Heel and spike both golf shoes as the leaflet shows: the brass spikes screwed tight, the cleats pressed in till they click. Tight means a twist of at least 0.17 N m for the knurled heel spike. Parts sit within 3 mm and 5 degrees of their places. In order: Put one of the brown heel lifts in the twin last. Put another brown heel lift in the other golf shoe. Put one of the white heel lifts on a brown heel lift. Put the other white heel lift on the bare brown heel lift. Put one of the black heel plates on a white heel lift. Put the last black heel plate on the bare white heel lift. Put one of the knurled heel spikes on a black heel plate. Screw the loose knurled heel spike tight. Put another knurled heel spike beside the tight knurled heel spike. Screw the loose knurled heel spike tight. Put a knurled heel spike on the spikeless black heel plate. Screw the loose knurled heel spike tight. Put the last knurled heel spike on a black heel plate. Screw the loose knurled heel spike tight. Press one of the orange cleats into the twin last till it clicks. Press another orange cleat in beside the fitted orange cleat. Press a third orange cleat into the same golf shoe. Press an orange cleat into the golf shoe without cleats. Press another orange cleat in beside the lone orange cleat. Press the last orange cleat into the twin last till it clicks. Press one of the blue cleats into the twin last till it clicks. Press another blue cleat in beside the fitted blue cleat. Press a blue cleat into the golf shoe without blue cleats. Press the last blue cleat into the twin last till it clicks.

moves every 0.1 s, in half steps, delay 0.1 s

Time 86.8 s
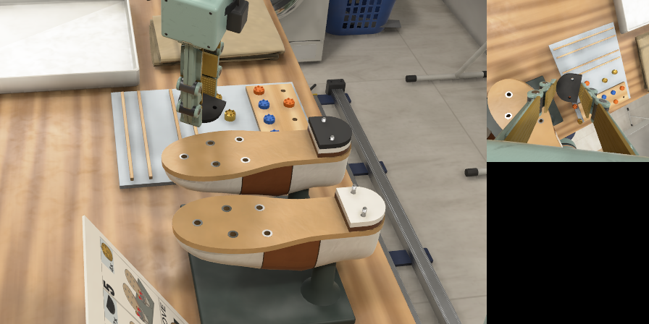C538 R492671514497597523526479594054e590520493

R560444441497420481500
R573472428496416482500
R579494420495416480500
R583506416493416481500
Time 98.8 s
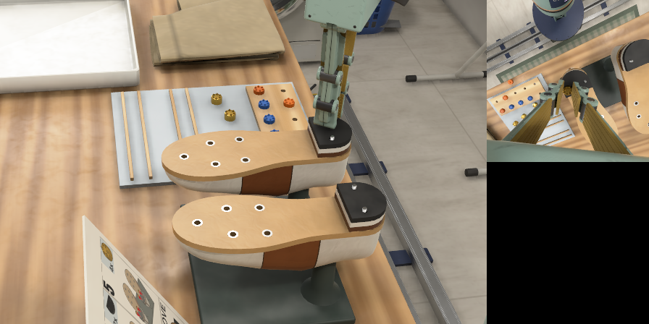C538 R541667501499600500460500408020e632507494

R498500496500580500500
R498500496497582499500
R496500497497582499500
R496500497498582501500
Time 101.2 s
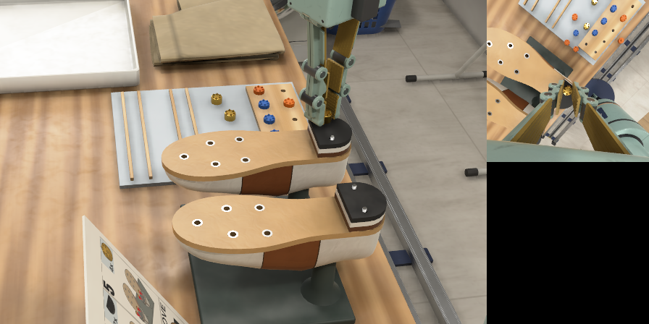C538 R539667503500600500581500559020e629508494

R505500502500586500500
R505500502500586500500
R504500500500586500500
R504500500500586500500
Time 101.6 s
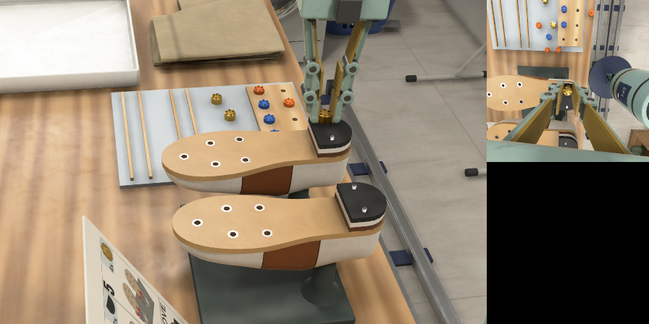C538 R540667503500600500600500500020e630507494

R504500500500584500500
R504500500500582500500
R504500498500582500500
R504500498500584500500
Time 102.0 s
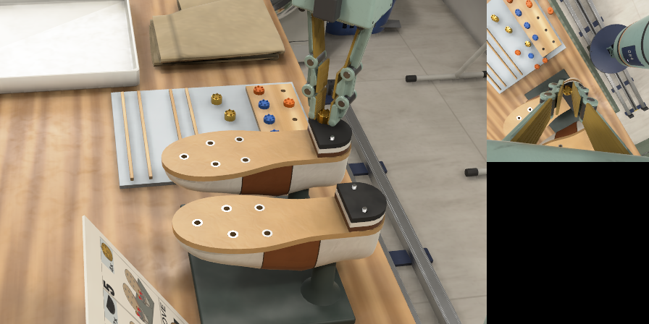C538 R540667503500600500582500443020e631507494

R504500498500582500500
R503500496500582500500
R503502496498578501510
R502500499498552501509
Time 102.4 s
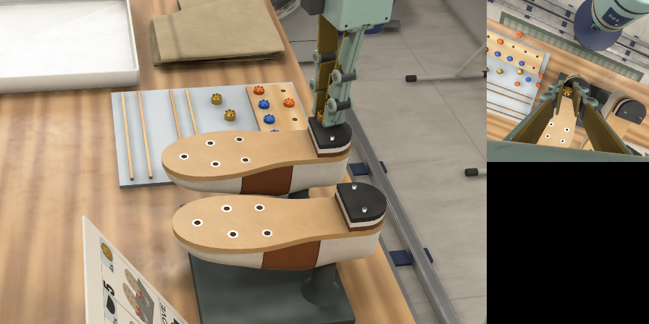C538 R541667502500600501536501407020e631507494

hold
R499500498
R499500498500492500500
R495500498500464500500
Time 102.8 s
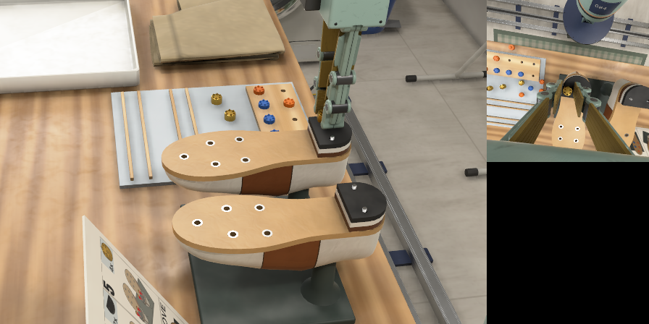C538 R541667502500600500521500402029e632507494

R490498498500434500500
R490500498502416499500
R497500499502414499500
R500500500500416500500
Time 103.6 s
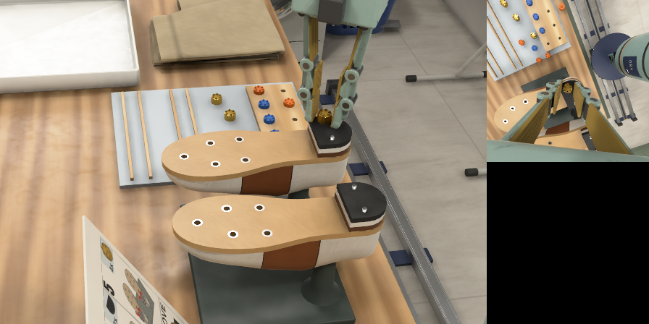C538 R540667502500600500596500472029e630507494

R500500500500418500500
R500500500500418500500
R500500500500416500500
R500500500500416500500
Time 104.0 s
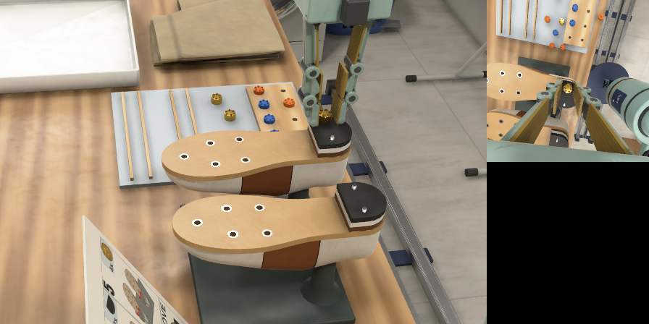C538 R540667502500600500595500531029e631507494

R500500500500416500500
R500500500500418500500
R500500500500418500500
R500500500502416499500
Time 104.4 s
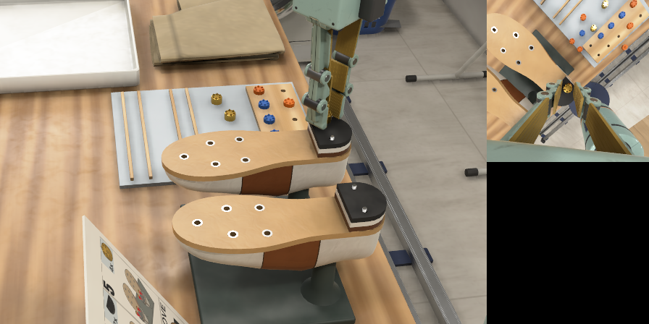C538 R540667502500600500561501580029e631507494

R500500500502418499500
R500500500500418500500
R500500500500418500500
R500500500500416500500
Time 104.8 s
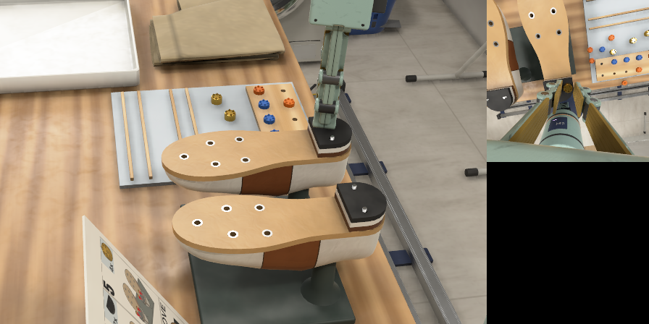C538 R540667502500600500505500600029e630507494

R500500500500416500500
R501500502500418500500
R500500500500418500500
R500500500500418500500
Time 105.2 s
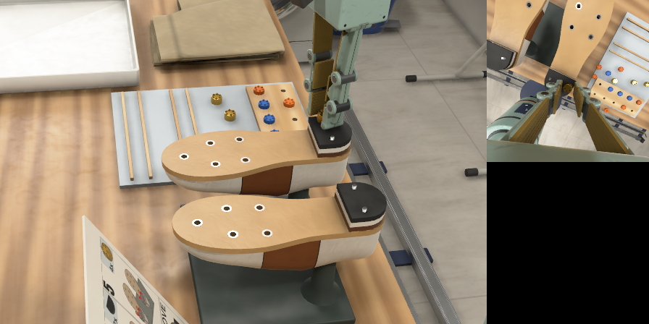C538 R540667502500600500447500585029e630507494

R500500500500416500500
R500500500500416500500
R500500500500416500500
R500500500501418502500
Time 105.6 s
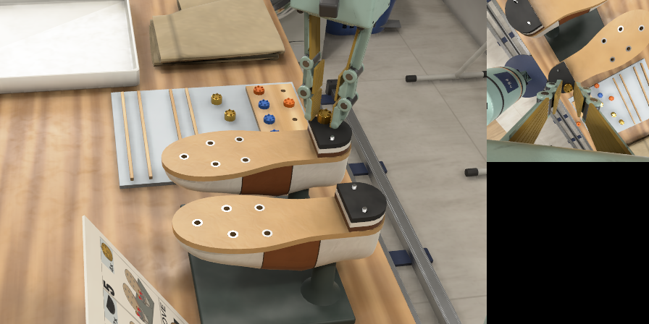C538 R540667502500600500408500539029e630507494

R500500500501418502500
R500500500500418500500
R500500500500418500500
R500500500500416500500
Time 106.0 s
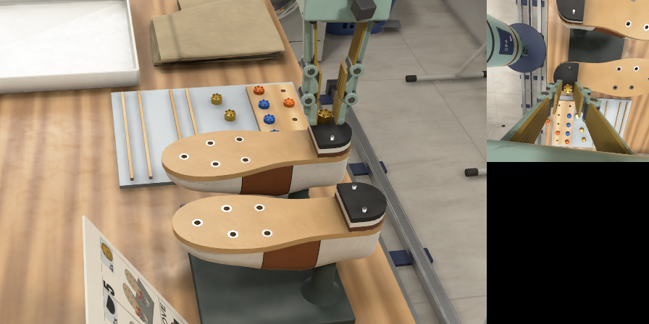C538 R540667502500600500402500481029e631507494

R502500499500416500500
R498500501502418499500
R500500500500418500481
R500500500500440500500
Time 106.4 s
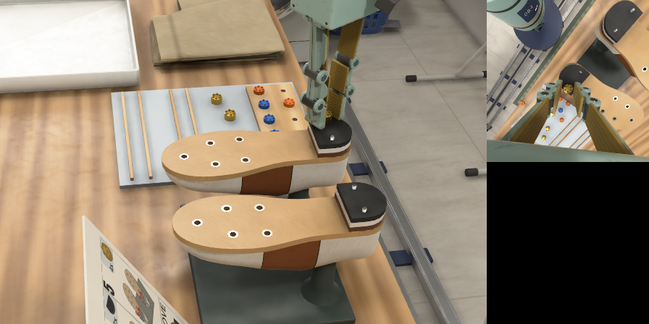C538 R540667502500600500430500428029e630507494

R500500500500474500500
R500500500
hold
hold
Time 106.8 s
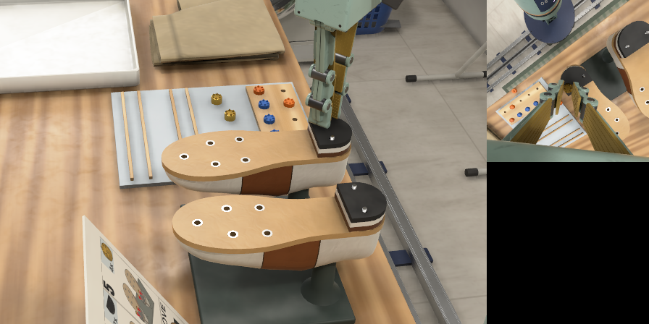C538 R540667502500600500446500416020e630507494

hold
hold
R500500500500534500500
R500500500500566500500
R500500500500582500500
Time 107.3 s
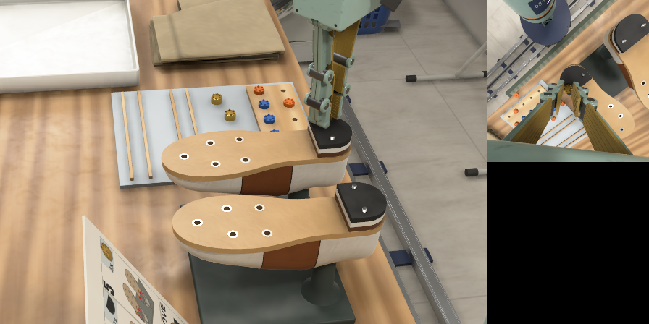C538 R540667502500600500433500426020e630507494

R500500500500584500500
R500500500500584500500
R500500500500582500500
R500500500500582500500
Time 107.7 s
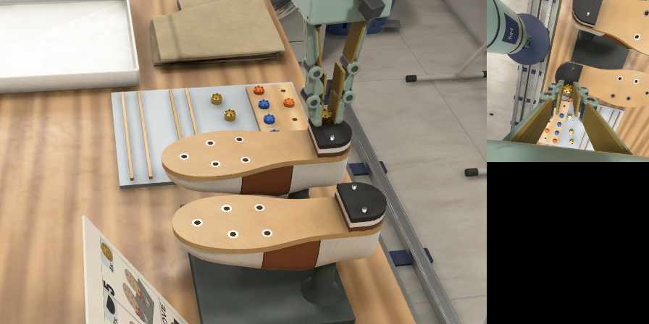C538 R540667502500600500403500477020e630507494

R500500500500582500500
R500500500500584500500
R500500500500584500500
R500498500501582502500
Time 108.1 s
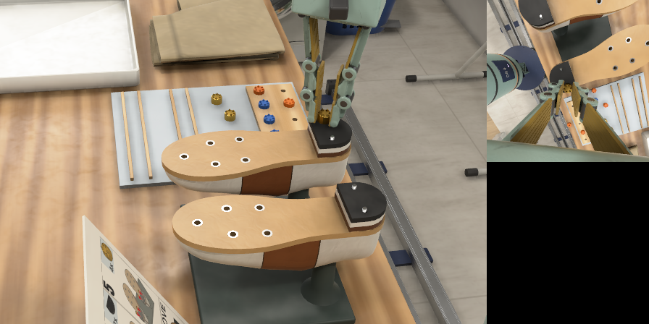C538 R540667502500600500407500537020e630507494

R500498500500582500500
R500498500500584500500
R500498500500584500500
R500498500500582500500
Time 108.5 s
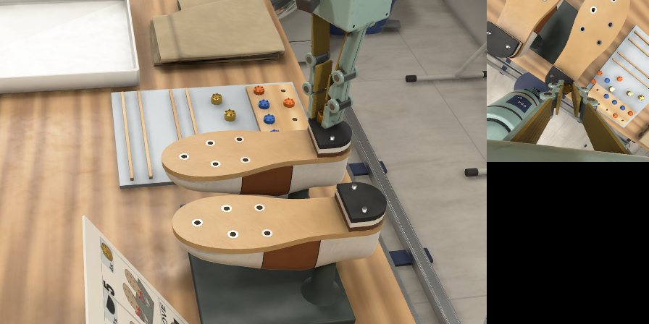C538 R540667502500600500444500583020e630507494

R500498500500582500500
R500498500500582500500
R500498500500584500500
R500498500500584500500
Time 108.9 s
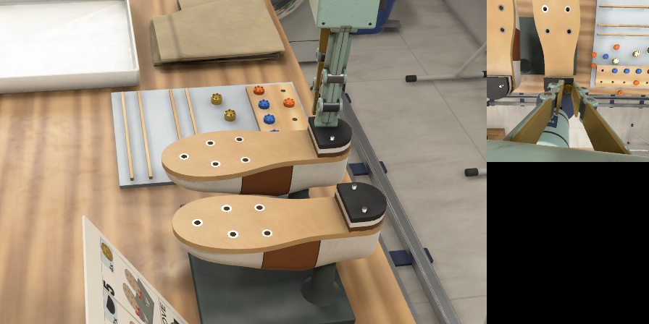C538 R540667502500600500501500600020e630507494

R500498500500582500500
R500498500500582500500
R500498500500584500500
R500498500500582500500
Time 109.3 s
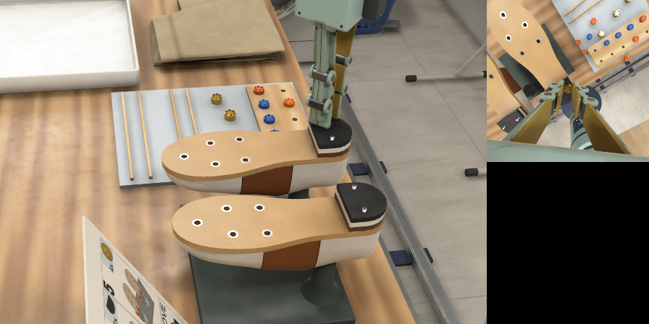C538 R540667502500600500558500582020e630507494

R500498500500584500500
R500498500500582500500
R500498500501584502500
R500498500501584502500
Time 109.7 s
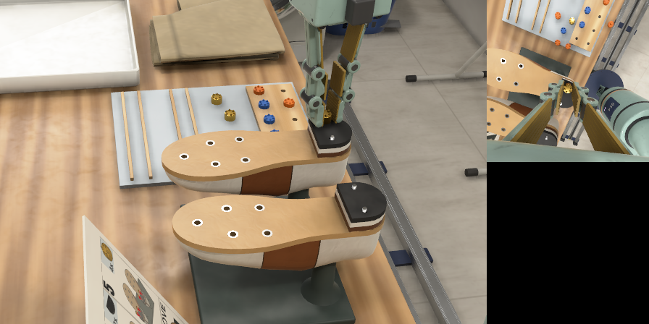C538 R540667502500600500594500535020e630507494

R500498500500582500500
R500498500498582501500
R500498500498582501500
R500498500500584500500
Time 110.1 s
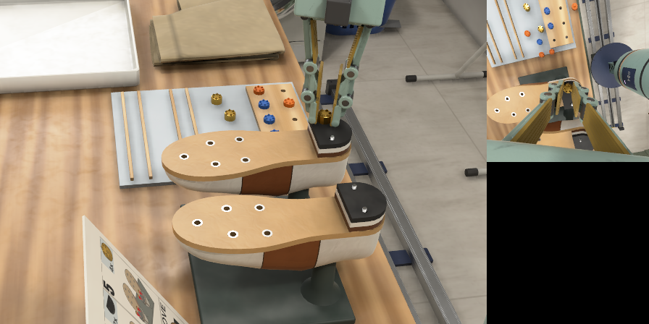C538 R540667502500600500597500475020e630507494

R500498500500582500500
R500498500500582500500
R500498500498582501500
R500498500500584500500
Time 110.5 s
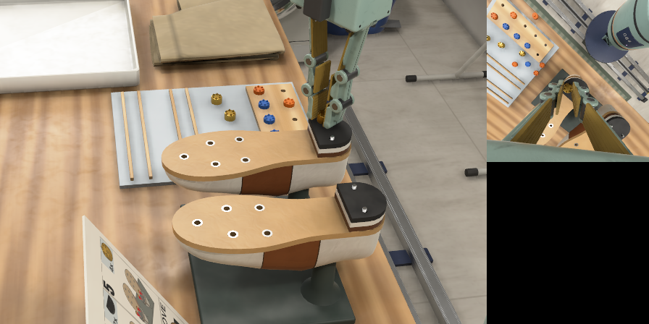C538 R540667502500600500566500425020e630507494

R500498500500584500510
R500498500500562500509
R500498500500528500500
R500500500500506500500
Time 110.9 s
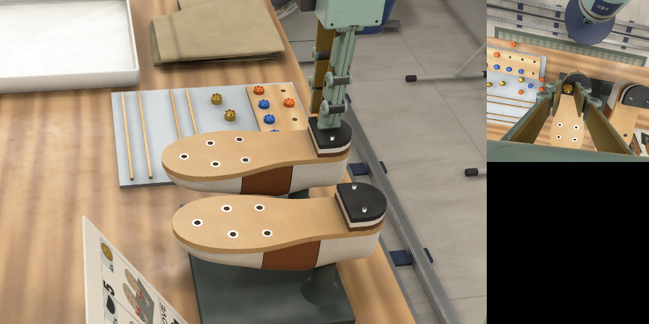C538 R540667502500600500521500402030e630507494

hold
R500500500500478500500
R500500500500446500500
R500500500500424500500
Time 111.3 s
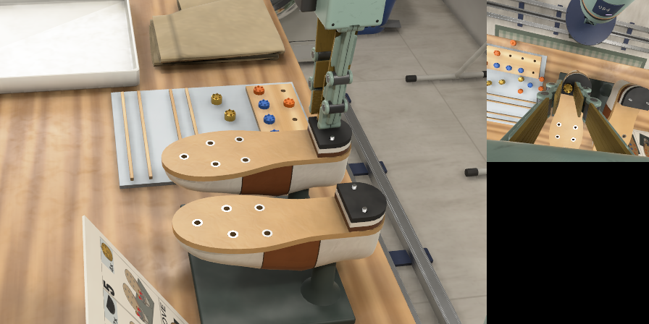C538 R539667502500600500530500405029e630507494

R502500499500416500500
R500500500500416500500
R500500500500416500500
R500500500500418500500
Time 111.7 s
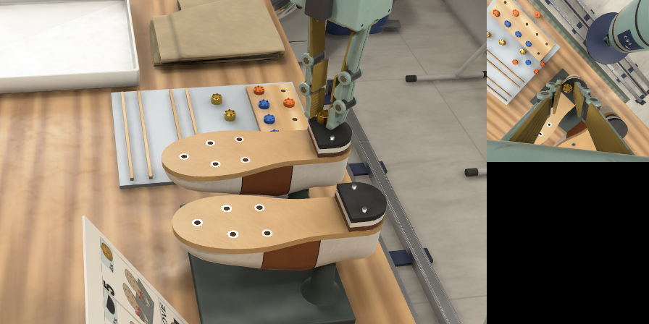C538 R540667502500600500579500439029e630507494

R500500500500418500500
R500500500500418500500
R500500500500418500500
R500500500500416500500
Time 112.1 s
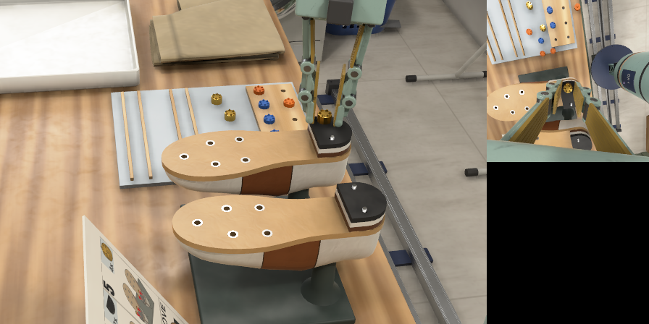C538 R540667502500600500600500494029e630507494

R500500500500416500500
R500500500500418500500
R500500500500418500500
R500500500500418500500
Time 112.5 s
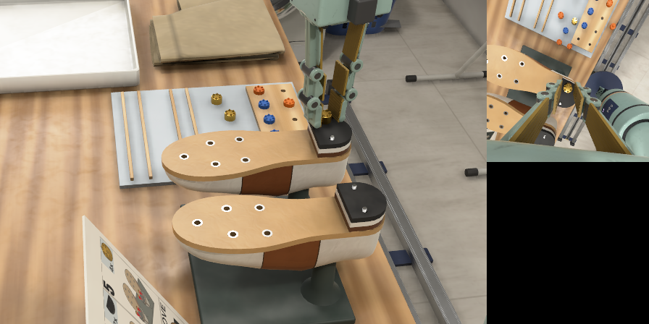C538 R540667502500600500586500552029e630507494

R500500500500418500500
R500500500502416499500
R500500500502416499500
R500500500500418500500
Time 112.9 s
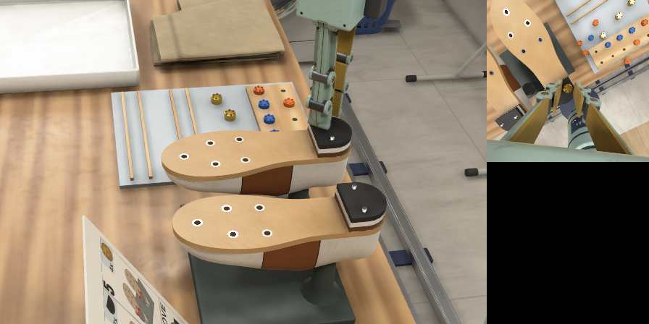C538 R540667502500600500541500591029e630507494

R501500502500418500500
R500500500500418500500
R500500500500418500500
R500500500500416500500
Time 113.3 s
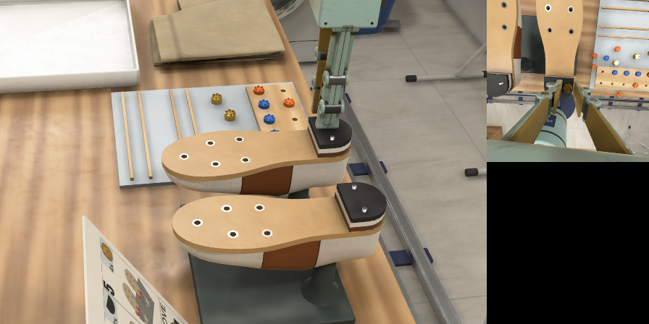C538 R540667501500600500482500598029e630507494

R500500500500416500500
R500500500500418500500
R500500500500418500500
R500500500500418500500
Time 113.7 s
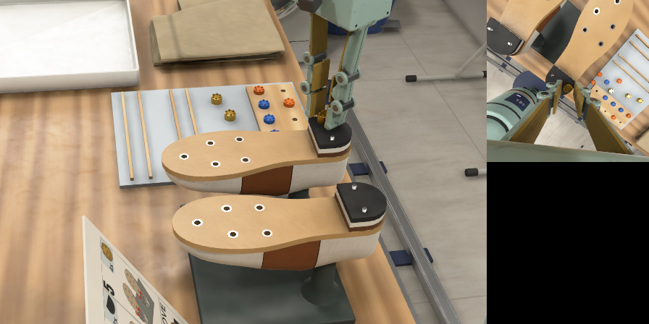C538 R540667502500600500429500571029e630507494

R500500500500418500500
R500500500500416500500
R500500500500416500500
R500500500500418500500
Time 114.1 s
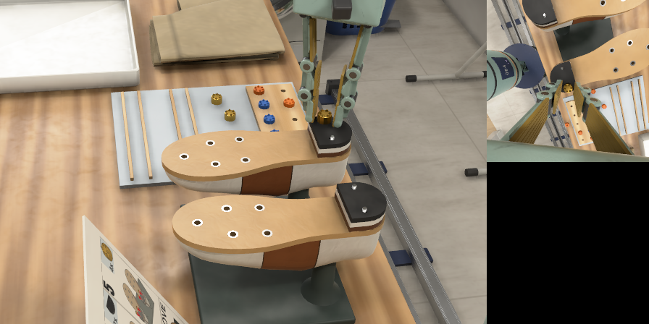C538 R540667502500600500402500518029e630507494

R500500500501418502500
R500500500501416502500
R500500500500416500500
R500500500500418500500
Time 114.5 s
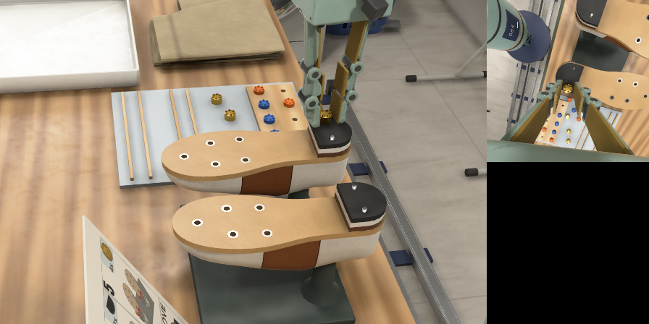C538 R540667502500600500409500459029e631507494

R500500500500418500500
R502500499500428500500
R500500500500456500500
hold
